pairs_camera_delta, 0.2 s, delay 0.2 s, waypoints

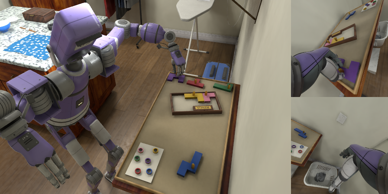R -269 198 632, 5 74 67, 81 37 -47, 96, tips 15 -12 123, 21 106 124, 4 106 125, -13 107 122. L 196 -150 1369, 5 74 67, -50 -56 66, 20, tips 15 -30 124, 24 -64 125, 6 -64 125, -10 -40 66. Base. Camera 854, -5 -74 -67

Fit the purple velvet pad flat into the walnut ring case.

L: position x=+0 y=+2 z=+1 rotation rx=+0.0 ry=-0.4 rz=-0.5 grip=-1 thumb thumb_x=+0 thumb_y=+0 thumb_z=+0 index index_x=+0 index_y=+0 index_z=+0 middle middle_x=+0 middle_y=+0 middle_z=+0 ring ring_x=+0 ring_y=+0 ring_z=-1 | base forward=+0 left=+0 turn_left=+0.0
